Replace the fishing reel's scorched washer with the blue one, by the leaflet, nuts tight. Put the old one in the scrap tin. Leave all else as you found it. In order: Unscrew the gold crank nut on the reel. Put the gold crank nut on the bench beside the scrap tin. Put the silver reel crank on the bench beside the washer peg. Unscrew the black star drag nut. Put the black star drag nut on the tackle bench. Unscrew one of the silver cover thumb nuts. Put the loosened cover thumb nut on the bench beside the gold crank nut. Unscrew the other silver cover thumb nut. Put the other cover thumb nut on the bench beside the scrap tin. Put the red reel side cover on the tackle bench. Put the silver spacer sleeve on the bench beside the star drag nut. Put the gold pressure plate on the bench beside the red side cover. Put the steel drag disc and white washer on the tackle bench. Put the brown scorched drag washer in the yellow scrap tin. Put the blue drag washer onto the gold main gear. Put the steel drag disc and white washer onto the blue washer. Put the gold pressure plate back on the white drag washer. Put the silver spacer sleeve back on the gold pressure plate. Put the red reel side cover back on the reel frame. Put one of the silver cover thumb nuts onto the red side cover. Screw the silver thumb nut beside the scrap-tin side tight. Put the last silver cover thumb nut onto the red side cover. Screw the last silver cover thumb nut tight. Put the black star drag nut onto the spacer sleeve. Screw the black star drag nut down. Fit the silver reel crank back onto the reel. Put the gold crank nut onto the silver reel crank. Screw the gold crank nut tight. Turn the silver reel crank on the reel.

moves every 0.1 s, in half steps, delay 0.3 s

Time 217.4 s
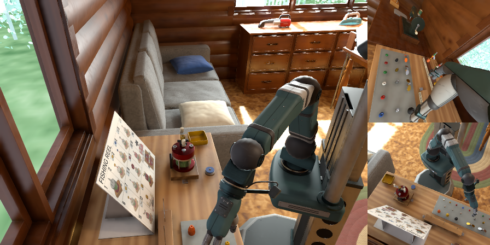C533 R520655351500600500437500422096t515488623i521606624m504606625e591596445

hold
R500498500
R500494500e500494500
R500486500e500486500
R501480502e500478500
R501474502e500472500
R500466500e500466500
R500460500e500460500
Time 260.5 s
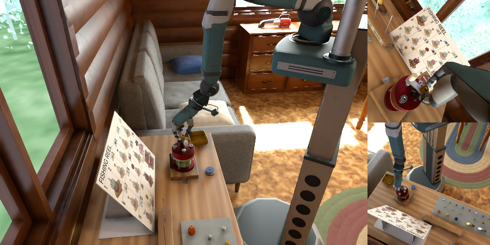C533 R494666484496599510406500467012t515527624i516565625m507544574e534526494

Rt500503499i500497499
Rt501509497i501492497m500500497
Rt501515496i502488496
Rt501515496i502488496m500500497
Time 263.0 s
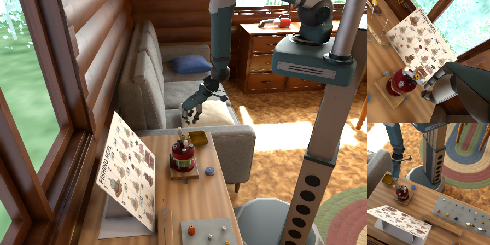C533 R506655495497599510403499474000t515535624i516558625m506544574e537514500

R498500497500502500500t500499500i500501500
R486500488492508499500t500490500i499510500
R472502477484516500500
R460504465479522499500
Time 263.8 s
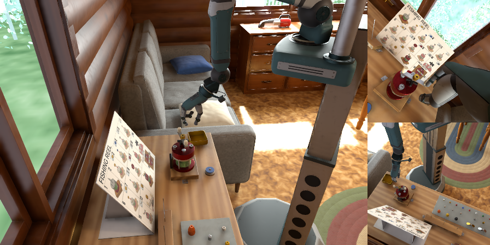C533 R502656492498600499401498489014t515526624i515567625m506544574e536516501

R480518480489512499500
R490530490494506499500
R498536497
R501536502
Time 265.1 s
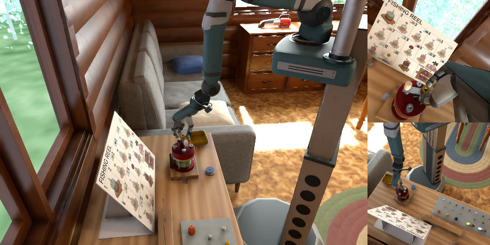C533 R494666484499599483400500505015t515526624i515567625m506544574e533527497

Rt501508498i501494498m500500499
Rt501515495i502487495m500500497
Rt502520493i503483493
Rm500500497
Rm500500497
Rm500500497
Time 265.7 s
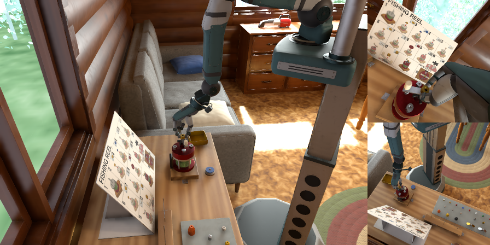C533 R494666484499599483400500505006t514531624i516559625m506544572e533527497

Rm500500497
R499498498500498500500
R498498497508488501500m500500497
R498498497516478500500
R498498494518472501500t504518494m500500497
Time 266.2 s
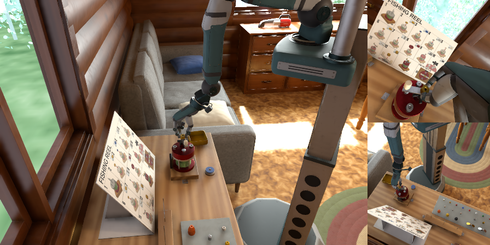C533 R494666484499599483400500505005t514531624i516559625m506544568e533527497

R498498494520472502500
R499498493520470502500m500501498
R499498493521470504500
R502498493519470505500
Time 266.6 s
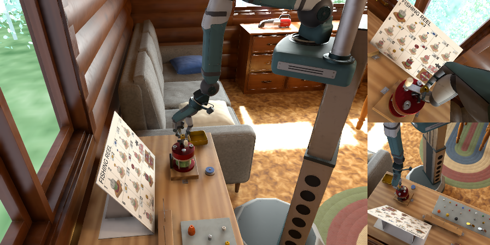C533 R494666484501600494400500490006t515531624i516559625m506544565e533527496

R502498493519470505500
R502498493521470507500t500518494m500500499
R503498495519470508500t498515496i502487496
R503498495520470510500t498513496i502489496
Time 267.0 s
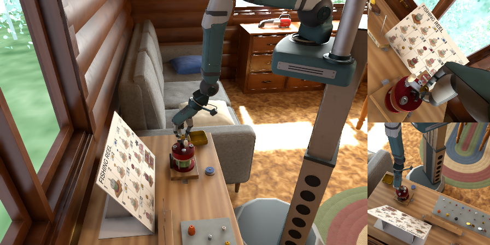C533 R494666484497600508405500470006t517531624i516559625m506545563e534526495

R502500496519472511500t498511497i502490497
R502500496520472512500t497512496i502487495
R503500495517474512500t497514496i503486495
R502498496512482509500t496516495i503484494
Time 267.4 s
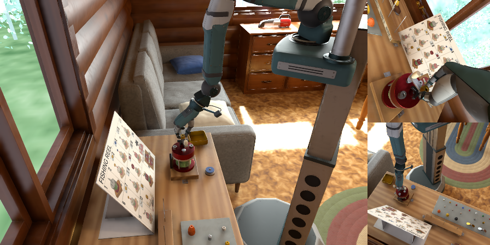C533 R494666483488597520413500450006t518531624i516560625m506545562e534526493

Rt496517494i503483493
R500496500
hold
hold
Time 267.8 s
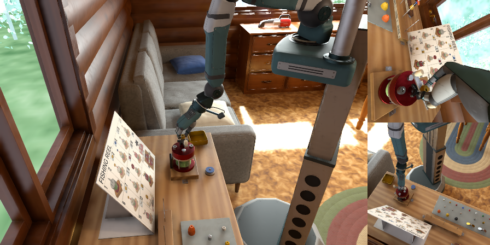C533 R494666483478594528422500438006t519531624i516559625m506545562e534527491

R502496499t496514496i502486495
Rt499516495i503484494
Rt500517495
hold
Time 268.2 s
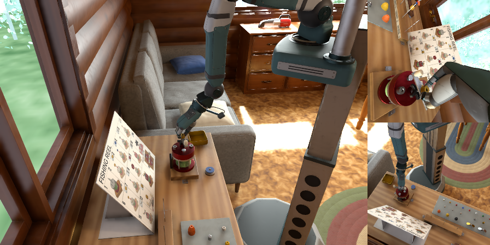C533 R494665483478593528422500438006t515532624i516559625m506545562e534527491

hold
R501488502
R500474500
R501458502t503517495
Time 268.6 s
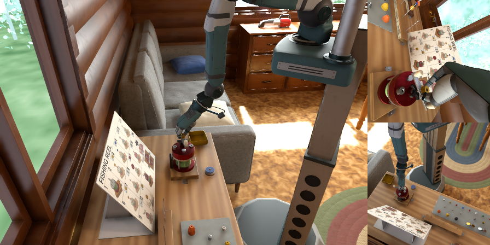C533 R494665483478594528422500438006t513532624i517559625m506545562e534527491

R502452503t504512497i501489496
R506456508500502500500t504507498i500493498
R515466516499504498500
R531484534500506500500i500493498
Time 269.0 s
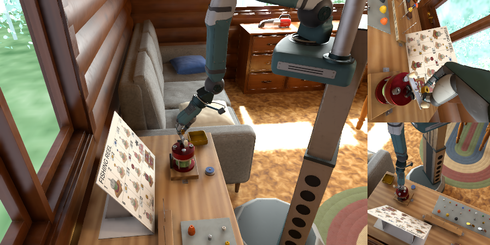C533 R494659483478594528422500438005t512532624i517559625m506545562e535522492

R548502549500508500500
R565516564500512500500t501509498i501492498
R574522575500516500500t501508498i501493498
R573532577500518500500
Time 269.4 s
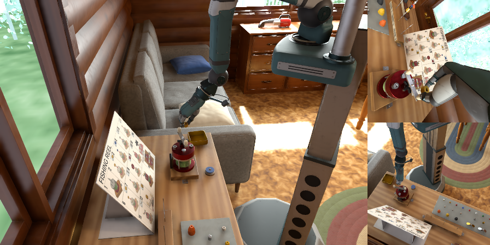C533 R499653488479594528420500440007t515531624i516560625m506545562e538515494

R568546574500518500500i501491497
R557566560502516499500t501510497i502489496
R542584544502512499500t501507498i501492497
R524600527i501493498
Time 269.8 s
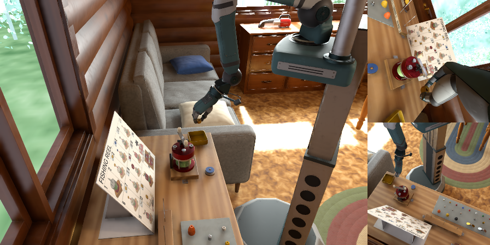C533 R514659502482594530414499450006t515531624i516560625m506545562e535519502

R511608514500504500500t501509498i501492498
R505610506t501511497i501491497
R502608503t502513497i502488496
R501602502t501514496i502486495
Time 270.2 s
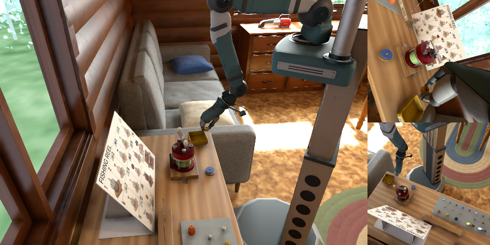C533 R521677510485594532410500456007t515531624i516560625m506545562e529538508

R500590500t502516495i503485494
R502566499t502517494i503483493
R500540497i503484494
R500518497
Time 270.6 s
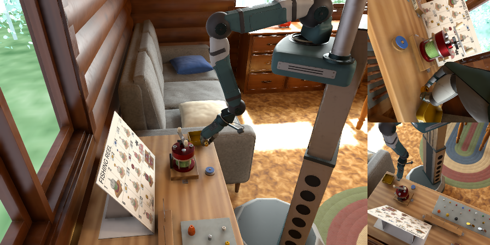C533 R522697511485594532410500457006t515531624i516560625m506545562e530561509

Rt502512497i502489497
Rt502514496i502488496
Rt502516495i502486495
Rt502513496i502489496
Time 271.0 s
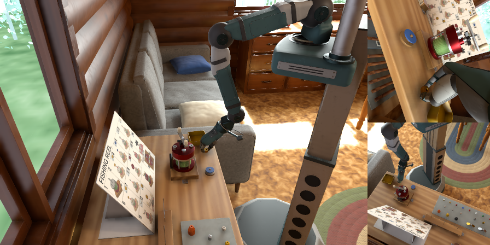C533 R521706510484594531410499457006t514531624i516559625m506545562e531570509

Rt501505499i501496499
Rt500499500i500501500
Rt500497500i500504500
Rt501495500i500506500
Rt501493500i499510501m500499505
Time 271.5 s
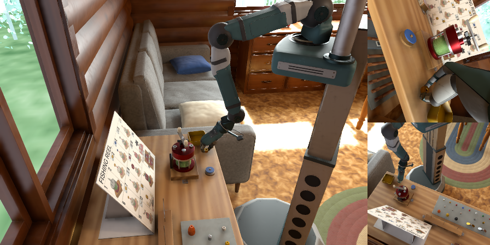C533 R521706510484594531410499457007t514530624i516559625m506545562e531570509

Rt502493500i499512501m500499504
Rt502493500i499512501m500499507
Ri499510501
Rt502497501i499507501m500501504
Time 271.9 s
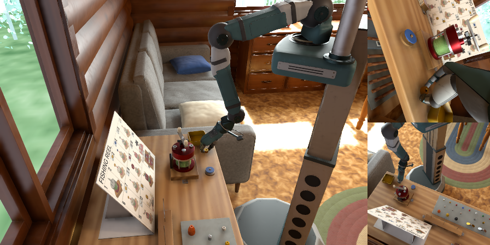C533 R522706510484594531410500457011t514527624i516562624m506545564e531571509

Rt501503500i500501500m500500505
Rt501511499i501491499m500500502
Rt502518496i502483496m500500497
R500500500t502518496i502483496m500500497
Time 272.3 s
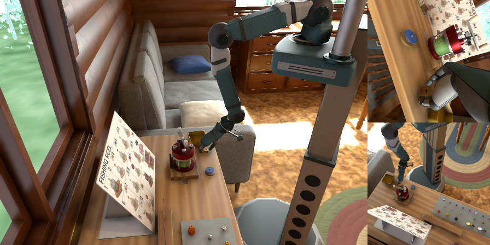C533 R522706510484594531410500456021t514522624i515571625m506544570e531571509

R501478502t501508498i501491498m500500497
R500450500t500500501i500500501m500500497
R500418500t500493502i499506502m500500497
R500398500
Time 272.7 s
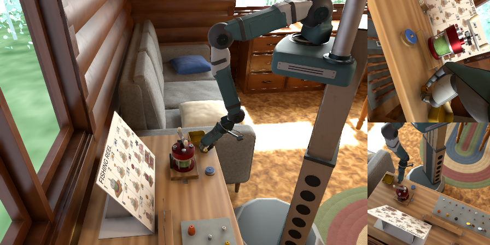C533 R522707510485594531410500457005t515533622i516562623m506544570e531571509

R500388503t500493501i499505501m500500502
R498388501t500495500i500503500m500500505
R495388497497502500500i500502500
R486390488494504499500m500501503
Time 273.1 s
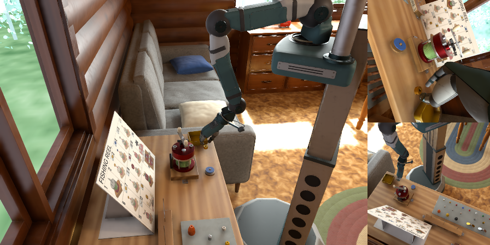C533 R522692510485594531410500456012t515528624i515567625m507544567e529556509

R472404477489508496500m500500502
R457424465482512494500m500500502
R445450452477518493500
R436470444472522494500m500500502
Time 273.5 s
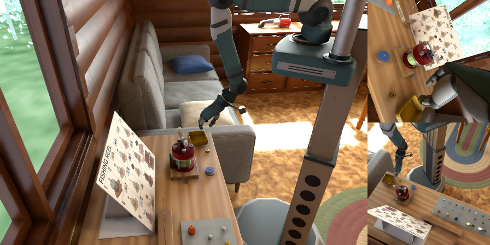C533 R520669509485594530409499458018t515524624i515570625m507544572e530532508

R431484437471524492500
R431490437471524492500
R436492441474524493500
R444498448477522493500
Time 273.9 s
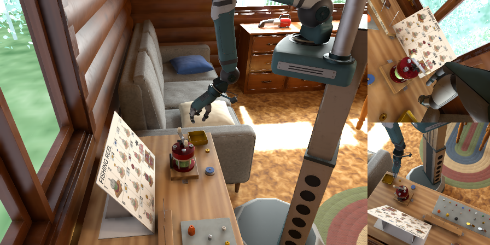C533 R510657499492598516405497469018t515523624i515570625m507544574e535517503

R460514462485516494500
R477532477490510497500
R490546490496504498500
R498552497
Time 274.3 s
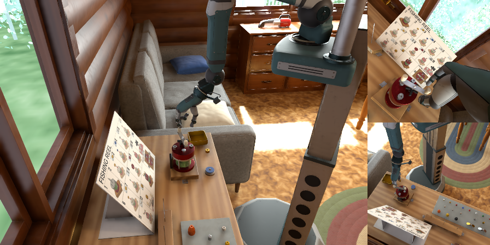C533 R497656487499600498401499486018t515523624i515570625m507544575e536516498

R500546500
R501534502
R501518502
hold
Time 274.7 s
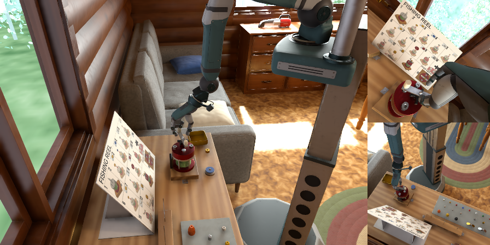C533 R494664484501600494400501490018t515523624i515570625m507544575e534525496

hold
Rt500505500i500494500
Rt500511500i500488500
Rt500511500i501488500
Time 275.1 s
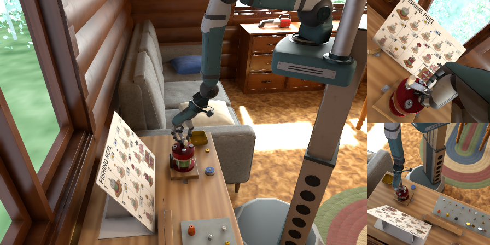C533 R494669484501600494400500490018t515523624i515570625m507544575e532529496

Rt500502500i500497499
Rt501502498i501494497m500500499
Rt501503498i501496497m500500497
Rt501507498i501492498
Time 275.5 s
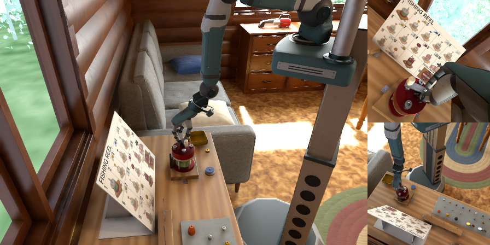C533 R494669484501600494400500490008t514530625i515563627m507544575e533529496

Rt501508499i501492499m500500497
Rt501509498m500500497
Rt501510497i501491497m500500497
Rt501512497i502489496m500500497
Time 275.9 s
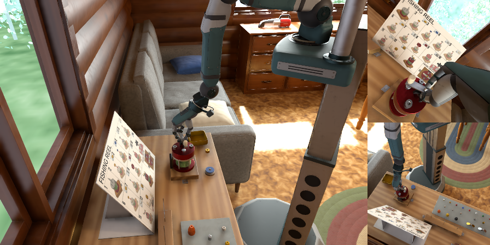C533 R494669484501600494400500490005t515532623i516559624m507544572e532529496

Rt501513497i502488496m500500497
R500496500t501514496i502488496m500500497
R500494500t501515495i502487495m500500497
R499488498t502516495i503485495
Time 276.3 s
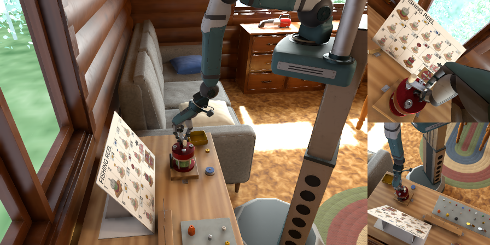C533 R494669484501600494400500490004t515532624i516558625m507544568e533529496

R500480500t502517494i503484494m500501498
R500466500
R502456499
R507458492501496502500
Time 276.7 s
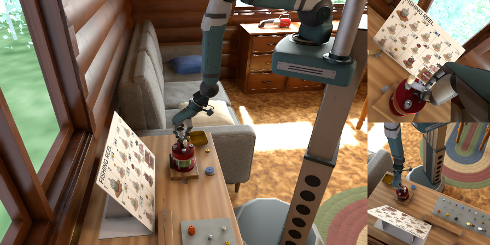C533 R494667484501600494400500490004t514533624i517558625m507544565e533528496

R515468486504488502500
R523484474510478503500
R534500466514470505500
R539508459515468506500
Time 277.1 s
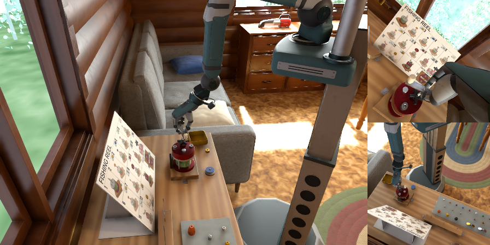C533 R495659483500600495401499488004t515533624i517558625m507545564e535521496

R541510458515466506500
R541510458515466506500
R541512458513466507500t503517494i502483493m500500499
R541512458513466507500
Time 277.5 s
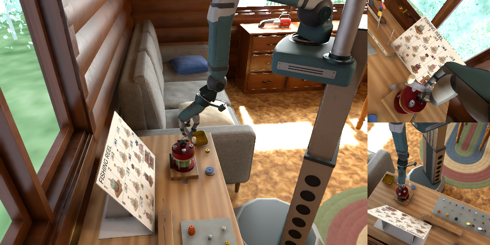C533 R501659476497600504405498468004t515533624i517558625m507545564e537519490

R544516458515466509500
R542524460515466509500
R542536460515466509500
R539558462512468509500
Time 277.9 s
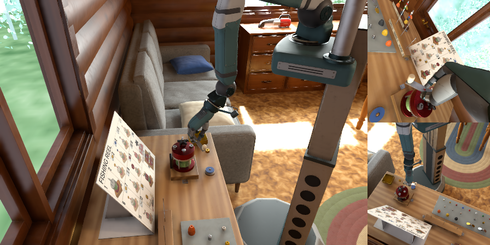C533 R509661469489599513416498445004t516533624i516558625m507545563e539521483

R534578466511472507500
R523596477507482505500
R511606489502490503500
R506608495
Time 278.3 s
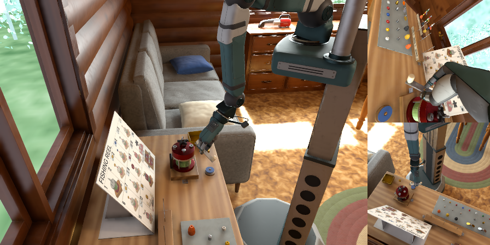C533 R517671461479596518432499427004t516533624i516558625m507545563e540529474

R503602498
R502582499
R503560500
R502538499
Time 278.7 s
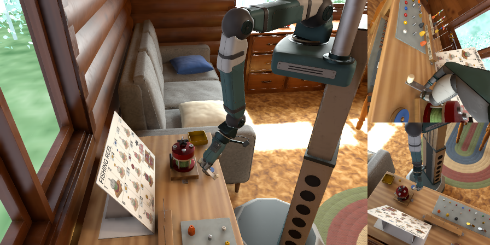C533 R519693459476595519437500422004t516533624i516558625m507545563e539551470

R502522499
hold
R500502500
hold
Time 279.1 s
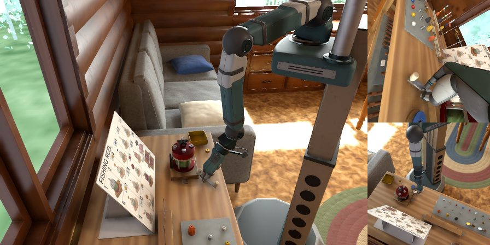C533 R519704459476595519437500422004t516533624i516558625m507545563e541565470

hold
Rt501513496i502487495
Rt500504499i501496499
R501502502t500499500i500501500
Rt500497500i500503500
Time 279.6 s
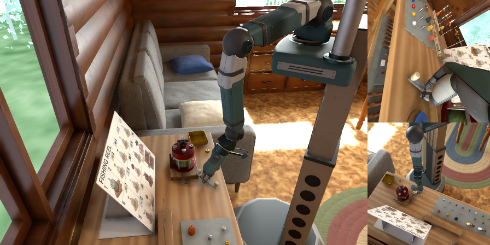C533 R519705459476595519437500422004t516533624i516558625m507545563e541566470

Rt500495500i499505500
Rt500492500i499510500m500498503
Rt500495500i500508500m500499504
Rm499499508
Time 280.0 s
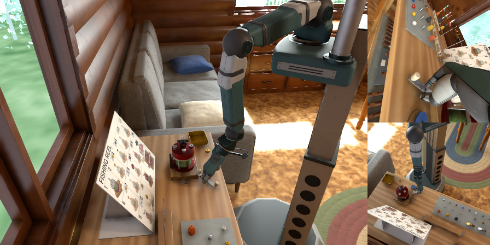C533 R519705459476595519437500423007t516531624i516560625m507545563e541566470

Ri500501500
Rm500500506
Rm500500502
Rm500500502
